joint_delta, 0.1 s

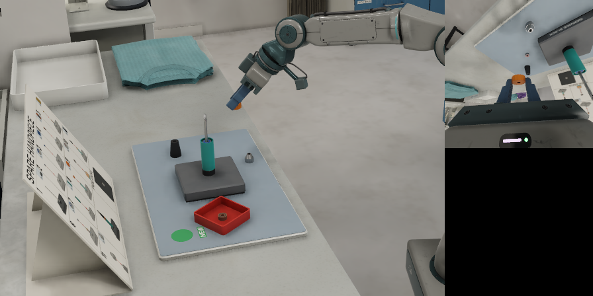R joints 15 3 -11 96 12 42 -17, 572 -206 149, 62 -15 -77, 24 97 0, 27. Torso joints 232. Base. Camera 529 1363 852, 4 -88 -47, -100 -2 -5

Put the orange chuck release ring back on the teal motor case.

R466503518425445562585473
